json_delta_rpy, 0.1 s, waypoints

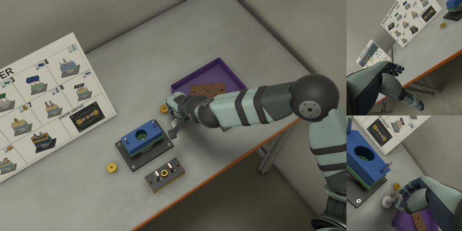R 584 -189 73, 0 0 -100, 96 -27 0, 19, tips 13 24 105, 18 55 105, 4 55 105, -11 56 102. L 438 352 172, 0 0 -100, -100 0 0, 81, tips 13 10 103, 18 -89 104, 3 -89 105, -11 -90 102. Base. Camera 242 156 1039, 32 -31 -89, -76 -65 -5

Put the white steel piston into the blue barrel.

{"right": {"position": {"x": -0.1, "y": 0.0, "z": -18.7}, "thumb": {"thumb_x": -0.1, "thumb_y": -0.3, "thumb_z": 0.0}, "index": {"index_x": 0.0, "index_y": 0.1, "index_z": 0.6}, "middle": {"middle_x": 0.2, "middle_y": -0.1, "middle_z": 0.4}, "ring": {"ring_x": 0.0, "ring_y": 0.7, "ring_z": 0.0}}, "left": {"position": {"x": 0.1, "y": 0.6, "z": -0.3}}, "base": {"forward": 0.3, "left": -0.2, "turn_left": 0.0}}
